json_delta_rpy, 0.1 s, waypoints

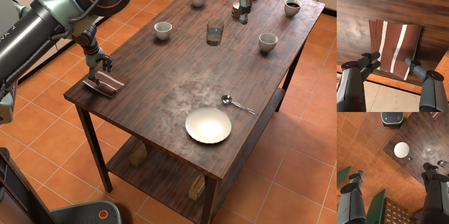R 623 -14 591, 0 0 -100, 0 100 0, 126, tips 0 -75 146, 12 74 147, -12 74 147. L 282 402 61, 9 12 -99, -60 -79 -15, 55, tips 0 37 146, 12 -35 147, -12 -35 147. Camera 357 -608 951, 13 64 -76, 98 -21 -1

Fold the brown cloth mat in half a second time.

{"right": {"position": {"x": -0.7, "y": 0.2, "z": 0.6}, "rotation": {"roll": 0.1, "pitch": -0.1, "yaw": 0.0}}, "left": {"position": {"x": -14.0, "y": -0.9, "z": 1.9}, "rotation": {"roll": -0.8, "pitch": 0.7, "yaw": 0.3}, "thumb": {"thumb_x": 0.0, "thumb_y": 0.1, "thumb_z": 0.0}, "index": {"index_x": 0.0, "index_y": -0.1, "index_z": -0.1}, "middle": {"middle_x": 0.0, "middle_y": -0.1, "middle_z": -0.1}}}
